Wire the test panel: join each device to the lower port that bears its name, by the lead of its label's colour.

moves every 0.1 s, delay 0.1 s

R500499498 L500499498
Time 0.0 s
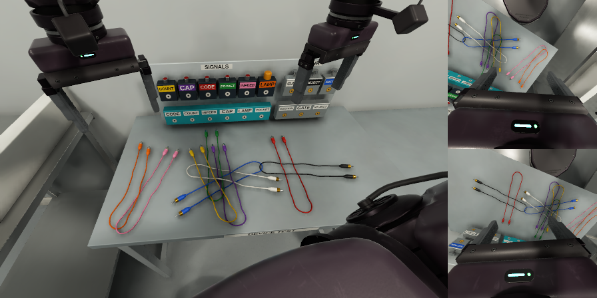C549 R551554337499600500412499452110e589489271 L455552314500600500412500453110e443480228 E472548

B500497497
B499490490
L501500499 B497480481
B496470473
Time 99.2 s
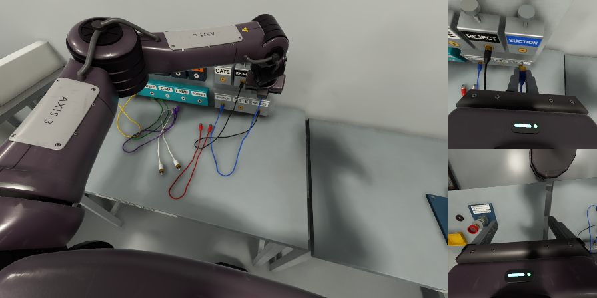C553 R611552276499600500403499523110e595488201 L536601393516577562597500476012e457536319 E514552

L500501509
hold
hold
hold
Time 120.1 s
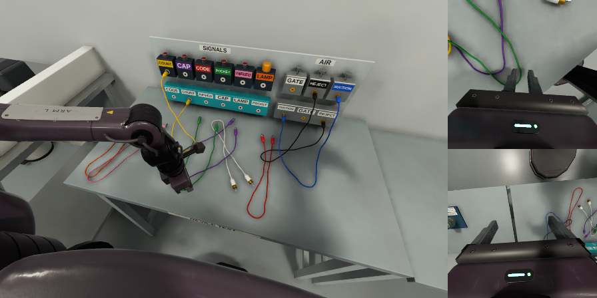C553 R612553277499600500403499524110e596488202 L472640319516598507541500409022e393548298 E514552

L498487498
L496476499
L497468506502496498500
L500467514504491497500
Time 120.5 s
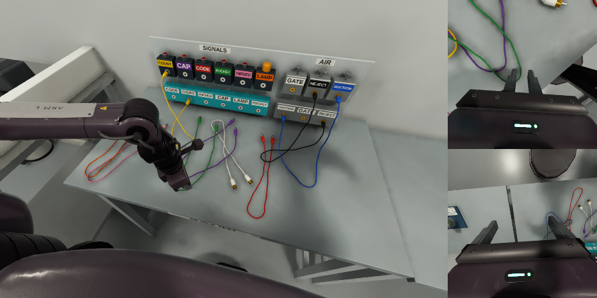C553 R612553277499600500403499524110e596488202 L471633319516598508541500409022e390545295 E514552

L505478523505487496500
L510492530506485495500
L512499533507484494500
L512500533508484494500
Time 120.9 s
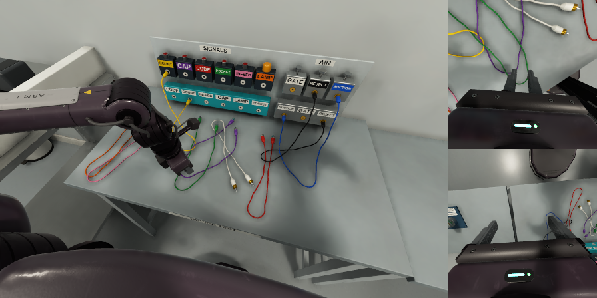C553 R612553277499600500403499524110e596488202 L474625330520596520559504420022e391545296 E514552

L511499532508484494500e510499510
L511499531508484494500e511499511
L511498532508484494500e513501513
L511499532507484495500e515500514
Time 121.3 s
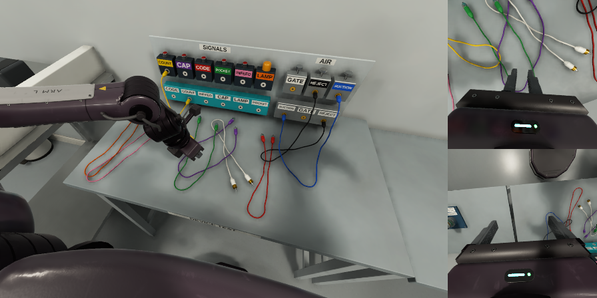C553 R612552276499600500403499524110e595488202 L479625343522591534576506435022e394544299 E514552

L512500532507484495500
L512499532508484494500
L511498532508484494500
L511499532508484494500
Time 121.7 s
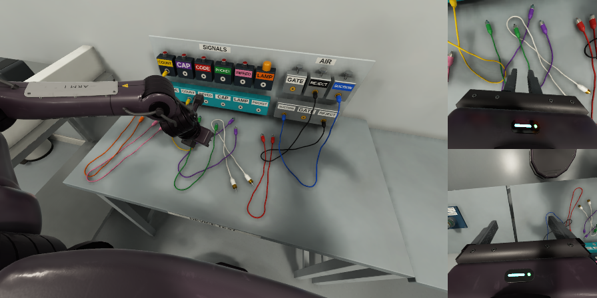C553 R612552277499600500403499524110e595488202 L484625360518584551591505460022e403545307 E514552

L511502533508484495500
L511505532507485495500
L508509526504491496500
L504511518502496498500
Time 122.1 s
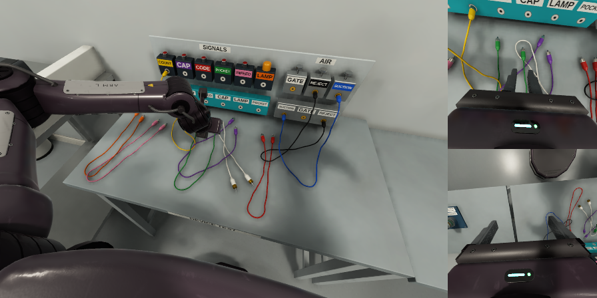C553 R612552276499600500403499524110e595488202 L490626375511577562598500482022e412548313 E514552

L501508509
L500502502501500500500
hold
hold
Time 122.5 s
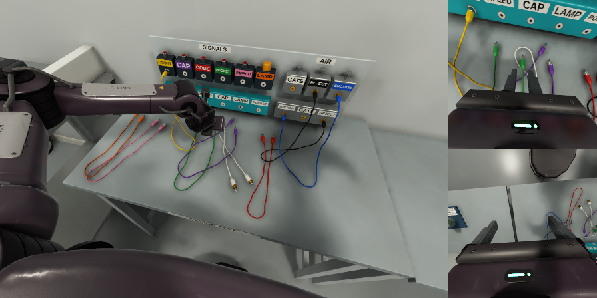C553 R612552276499600500403499524110e595488202 L490629379511576564599500484022e414550313 E514552

L501505505500498500500e509500504
L502513512500497500500
L504518516500496500500
L504519518500496500500
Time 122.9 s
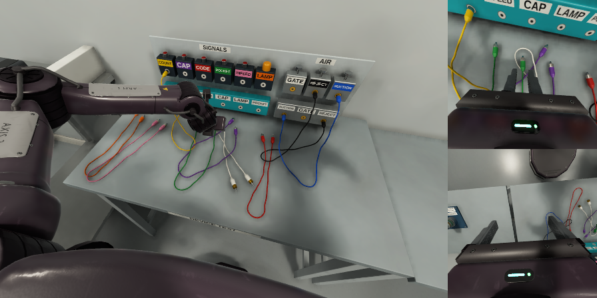C553 R612553276499600500403499523110e595488202 L491633382508576564599500487022e419552316 E514552

L503516515500497500500
L501512511500498500500
L500509508
L500508507
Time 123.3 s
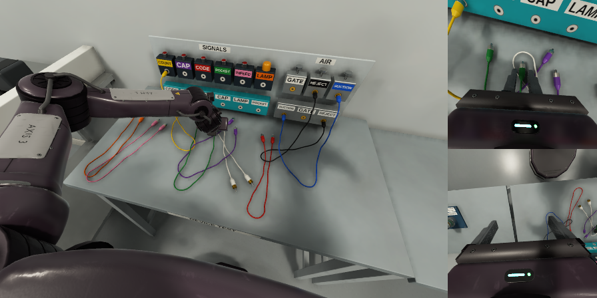C553 R612553276499600500403499524110e595488201 L492640389506577564600500491022e424555317 E514552

L499505504
hold
L499499499
L499499499500500500477
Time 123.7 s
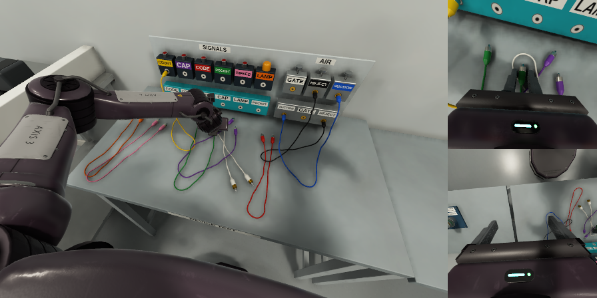C553 R612553276499600500403499524110e595488202 L492642391506577564600500491022e425556318 E514552

hold
hold
hold
hold
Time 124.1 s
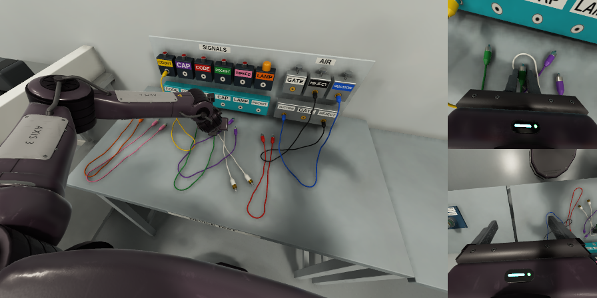C553 R612553276499600500403499524110e595488202 L492642391506577564600500491013e425556318 E514552

hold
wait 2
L499489496
L499478492500501500500
L501467489500502500500
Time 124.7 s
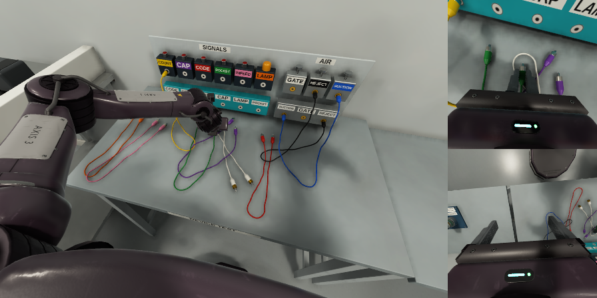C553 R612553276499600500403499524110e595488201 L492639390506577564600500491013e423554317 E514552

L506460488500503500500e495482499
L519464489500504500500e508482502
L533473492500505500500e521490508
L543485495500505500500e531496509
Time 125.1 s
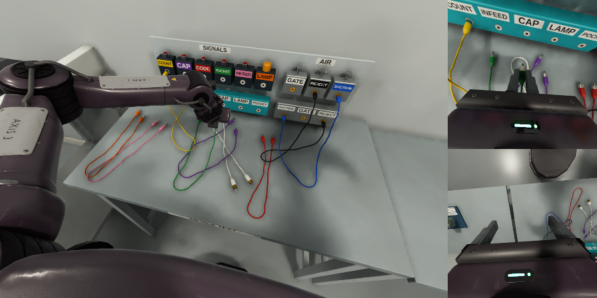C553 R612552276499600500403499524110e595488202 L499624385510577564599500485013e426547318 E514552

L548494499500504500500
L548499500500504500500
L547501500500504500500
L545504503501504499500
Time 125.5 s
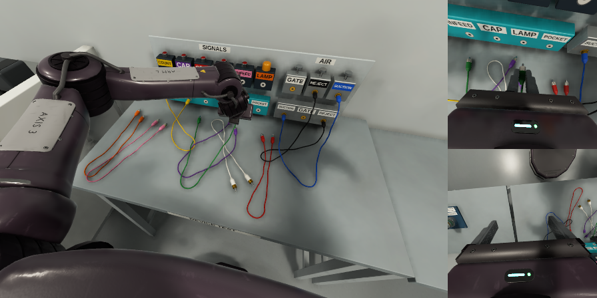C553 R612553276499600500403499523110e595488202 L519622385513577562598500479013e443548321 E514552

L540509508501504499500
L526517516
L512522522
L504517521
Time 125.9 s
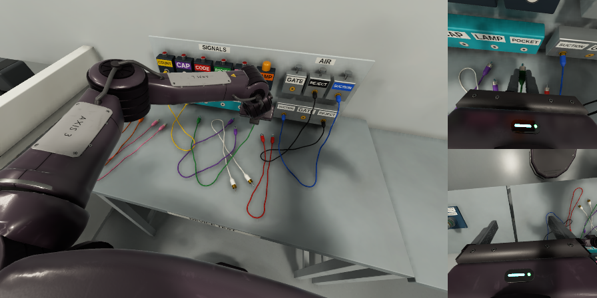C553 R611553276499600500403499524110e595488202 L535628391516577562597500475013e457553321 E514552

L502508516
L500501508
hold
hold
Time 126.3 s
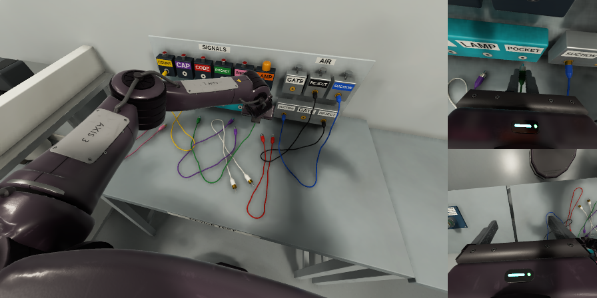C553 R611553276499600500403499524110e595488201 L536631396517576562597500475013e460555320 E514552

hold
L498500500
hold
L499499501
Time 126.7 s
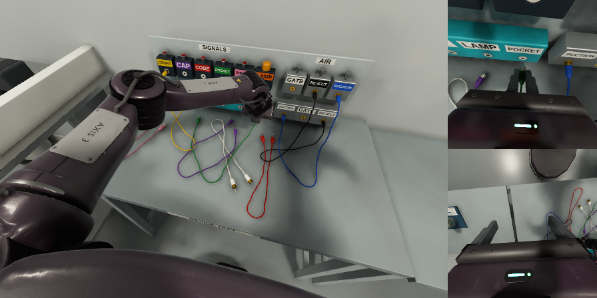C553 R611553276499600500403499524110e595488202 L536631397517576562597500475013e460555320 E514552

L500499505
L500499507
L500499508
L501499508
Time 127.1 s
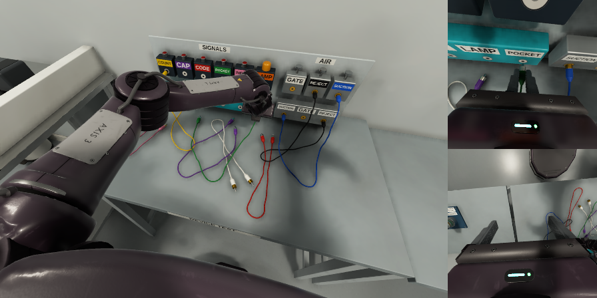C553 R611553276499600500403499524110e595488202 L536631399517576562597500475013e463555320 E514552

L501499508
L502499512500500500500
L503499518
L503499520
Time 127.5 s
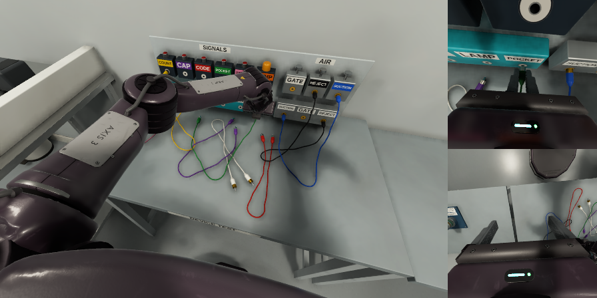C552 R612552277499600501403499523110e595488203 L538632403516578560597500474013e469557319 E514552

hold
L501497510
L498497501
L497497496
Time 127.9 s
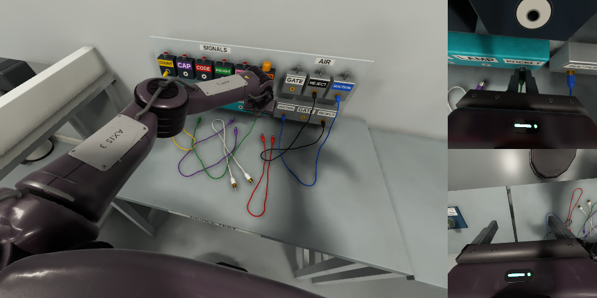C553 R612553277499600500403499524110e595488204 L538632404515579560597501475012e468557319 E514552

hold
L498497496
hold
hold
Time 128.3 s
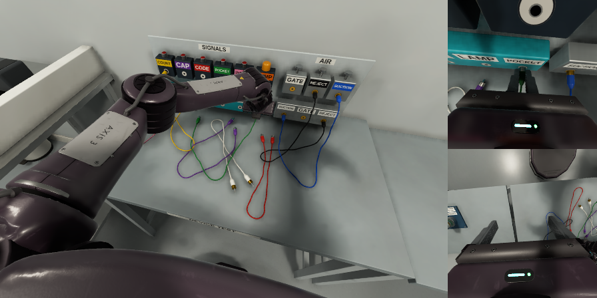C553 R611553276499600500403499524110e595488201 L537632402516577562597500475012e465556318 E514552

hold
L498497496500500500511
hold
L498497496
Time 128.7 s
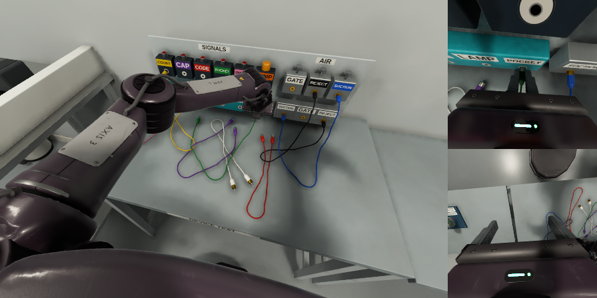C553 R611553276499600500403499524110e594488201 L537632401516577562597500475012e464556318 E514552

hold
hold
hold
L497496496
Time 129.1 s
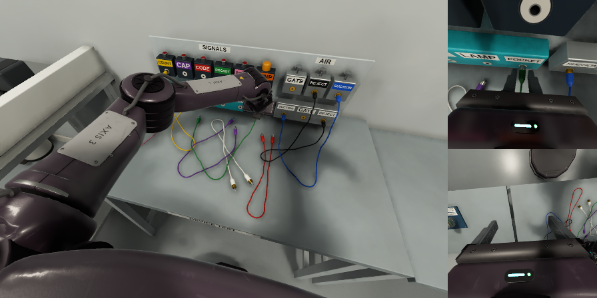C553 R611552276499600500403499524110e595488202 L537631402516577562597500475023e465556319 E514552

L495489490500501500500
L487482484500502500500
L476478479500505500500
L465482479500509500500e449483503
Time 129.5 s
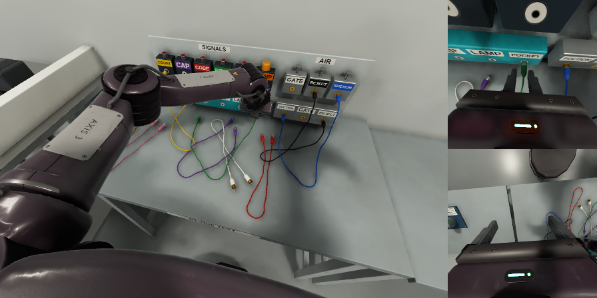C553 R611553276499600500403499524110e594488201 L531625395518577561596500471023e452551321 E514552

L457491484500512499500e441486497
L452498487500514500500
L451500489500515500500
L455504491499515500500
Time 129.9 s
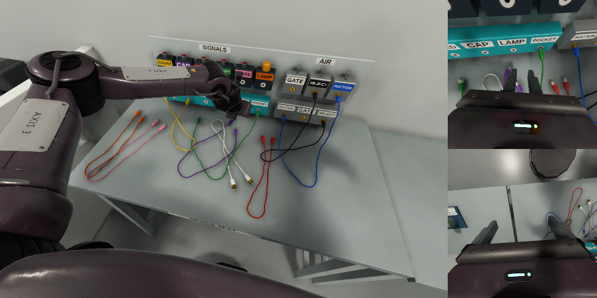C553 R612553276499600500403499523110e595488202 L512623389531576557588500452023e426546318 E514552

L461509496499514500500
L475513502500510500500
L492516506500505500500
L502512507
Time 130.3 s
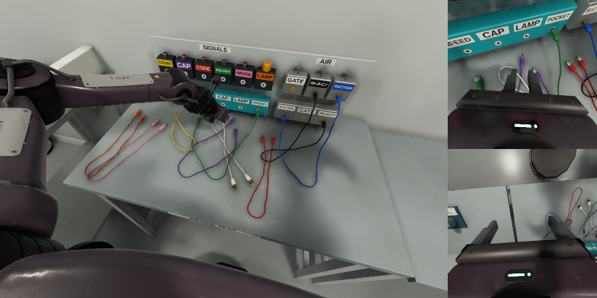C553 R612552276499600500403499524110e596488202 L502628390539577551579500439023e416548314 E514552

hold
hold
hold
L498499499
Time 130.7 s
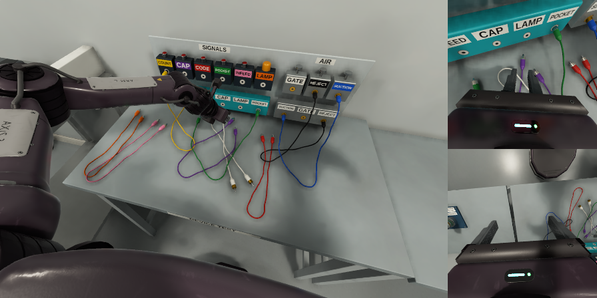C553 R612553276499600500403499524110e595488202 L502630390539577551579500439023e416549314 E514552

L501503502
L505510506
L509516511
L512521514
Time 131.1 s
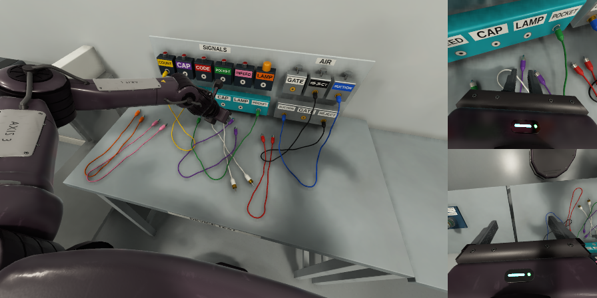C553 R612553276499600500403499524110e595488202 L504634394539577551579500439023e421551316 E514552

L511519513
L508515509
L506511507
L505509506501500499500
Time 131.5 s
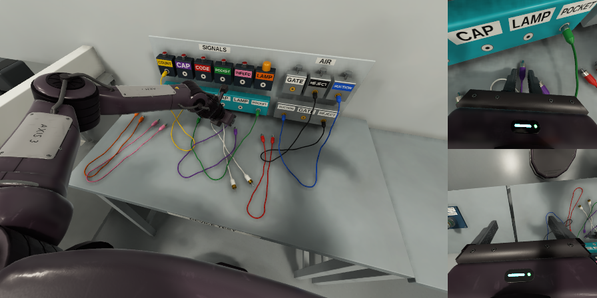C553 R612553276499600500403499524110e595488201 L508641399539577551579500439023e429556319 E514552

L503507504
hold
hold
L500500499500500500477
hold
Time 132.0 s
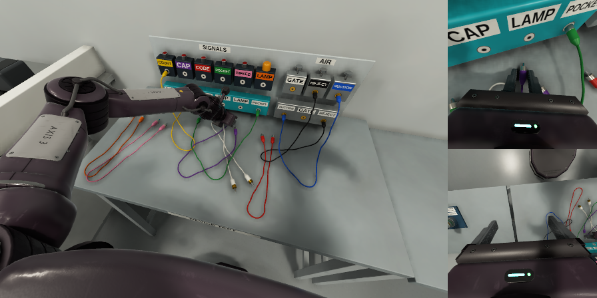C553 R612553276499600500403499524110e595488202 L509643400539576551579500439023e430557319 E514552

hold
hold
hold
hold
hold
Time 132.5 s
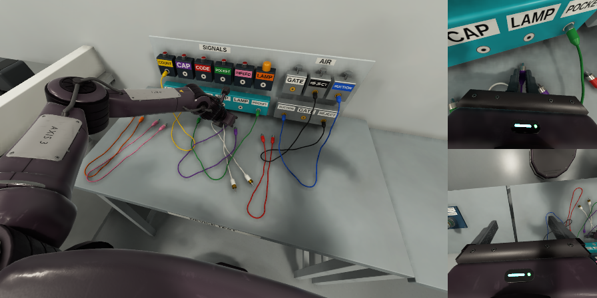C553 R612553276499600500403499524110e595488202 L509643400539576551579500439013e431557319 E514552

hold
L496490493
L493481487500499500500
L486475490500494500500
L482476495500488500500e488488497
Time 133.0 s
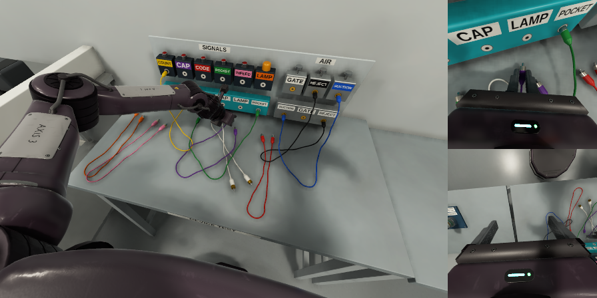C553 R612553276499600500403499524110e595488201 L506637396537576553582500442013e424554317 E514552

L482483504500484500500e498492500
L483492511500483500500e507497502
L485497515500483500500
L488498516500485500500
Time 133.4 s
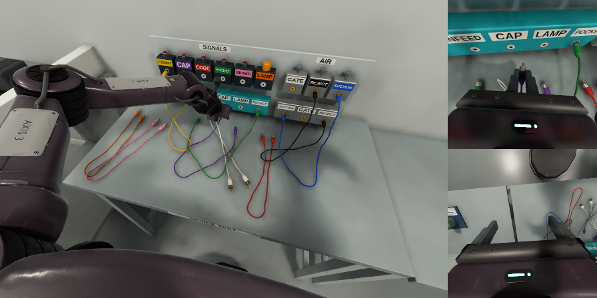C553 R612552276499600500403499524110e595488202 L499632401523576560594500465013e425551318 E514552

L492500515500490500500
L497500514500494500500
L499499509
hold
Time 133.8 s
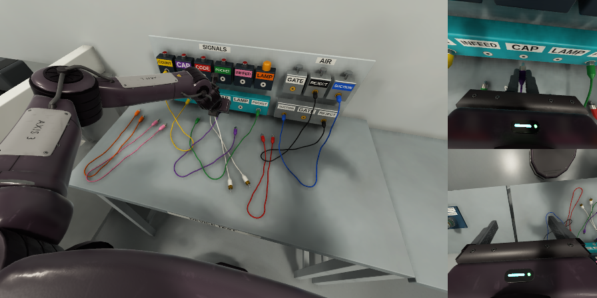C553 R612552276499600500403499524110e595488202 L497632407516577562597500475013e430552319 E514552

hold
hold
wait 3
L499499500
hold
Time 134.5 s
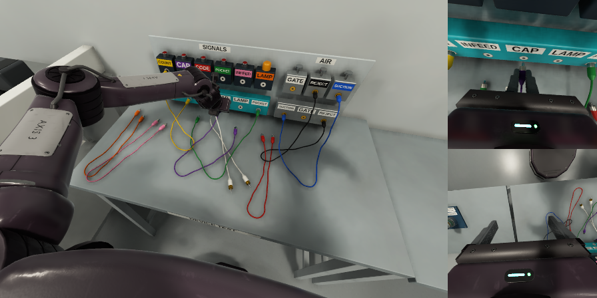C553 R612552276499600500403499524110e595488202 L497632407516577562597500475013e430552319 E514552

hold
hold
L501498502
L502498505500499500500
L502499507
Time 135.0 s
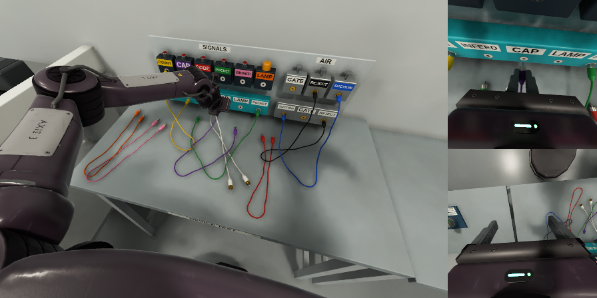C553 R612552276499600500403499524110e595488202 L497632408517577562597500475013e430552319 E514552

L501500507
L501499507
L502499509
L503499514
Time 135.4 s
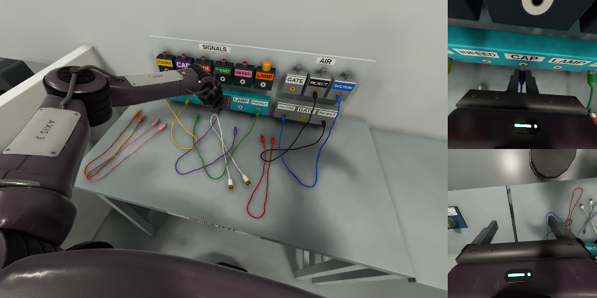C553 R612552276499600500403499524110e595488202 L499632411516577562597500475013e435553320 E514552

L504498518
L503498516
L502498514
L500498506
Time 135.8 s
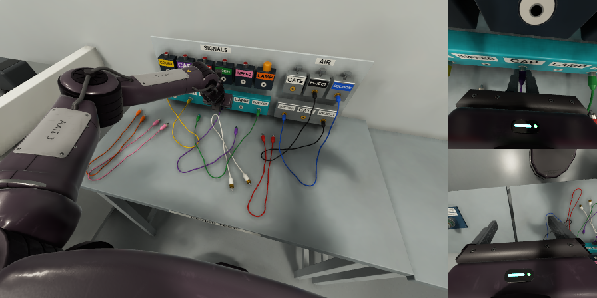C552 R612552277499600501403499524110e596488205 L500632415515578560597500475013e439554323 E514552

L498498497
L498498496
hold
hold
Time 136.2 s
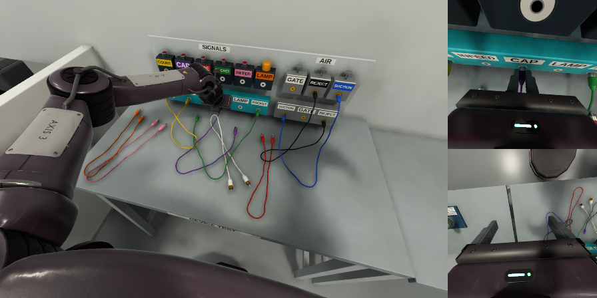C553 R612552276499600500403499524110e595488201 L498632411516577562597500476013e434553319 E514552

hold
L499498497500500500510
hold
hold
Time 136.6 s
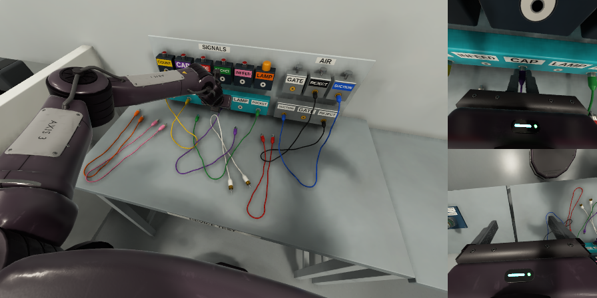C553 R612552276499600500403499524110e595488201 L498632411516577562597500476013e434553320 E514552

hold
hold
hold
L499498498
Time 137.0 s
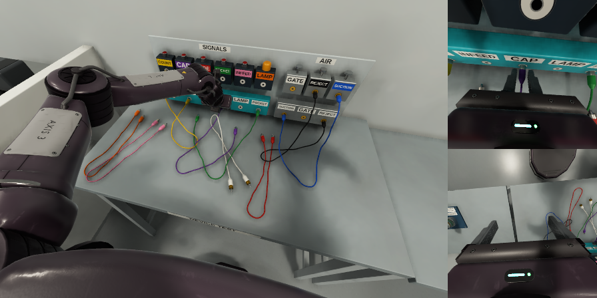C553 R612552276499600500403499524110e595488202 L499632411516577562597500476023e434553320 E514552

L497493494
L494485487
L487480479
L479478474501499500500
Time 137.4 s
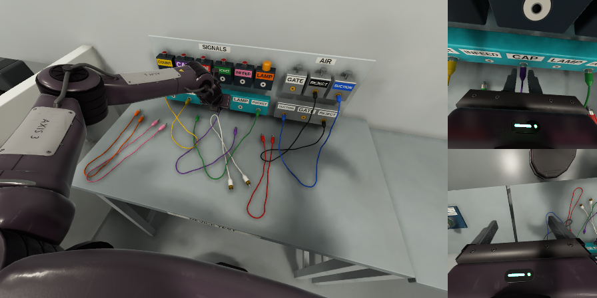C553 R612552276499600500403499524110e595488201 L497628407516577562597500476023e427550318 E514552

L470484473500497500500
L464493474500497500500
L460498477500497500500e465496483
L459501479499496500500e468497481
